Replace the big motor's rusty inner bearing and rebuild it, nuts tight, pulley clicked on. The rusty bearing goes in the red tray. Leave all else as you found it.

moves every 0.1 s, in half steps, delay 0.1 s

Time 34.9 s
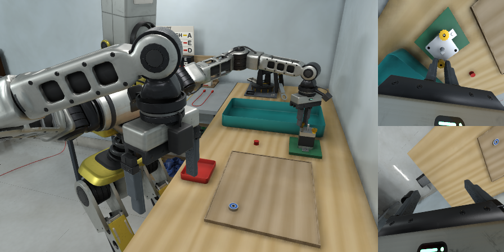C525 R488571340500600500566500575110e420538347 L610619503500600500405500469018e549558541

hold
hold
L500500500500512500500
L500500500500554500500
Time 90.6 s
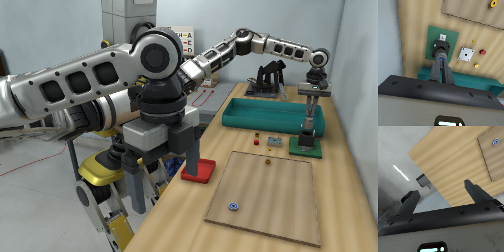C525 R488571340500600500566500575110e420538347 L613603497500600500406500534007e550539529

L447480524
L434512532e457512571
L426538535500500500500e455526575
L427554531e458532567
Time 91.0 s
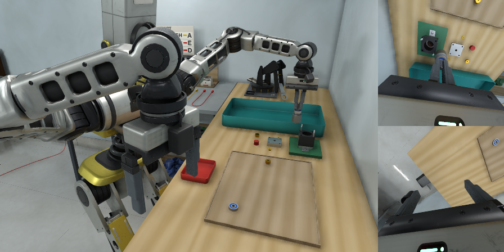C525 R488571340500600500566500575110e420539347 L601601502501600500406501534007e542539540

L433562527e463520550
L445562523
L464556516
L479548509
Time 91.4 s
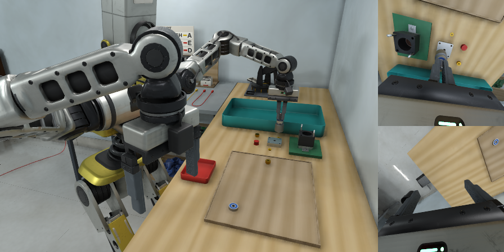C525 R488571340500600500566500575110e420538346 L587616508501600500406501534007e533543552

L492536503
L497522501
L500510500
hold
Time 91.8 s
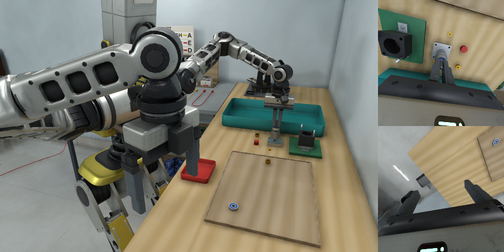C525 R488571340500600500566500575110e420538346 L586622508500600500406500534007e534544552

hold
L500498500
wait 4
L498500499
hold
L498500499
hold
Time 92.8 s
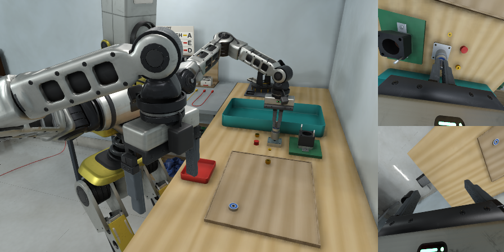C525 R488571340500600500566500575110e420538346 L586623508500600500406500534007e534544552

L498502499
L500506500
L500508500
L500508500
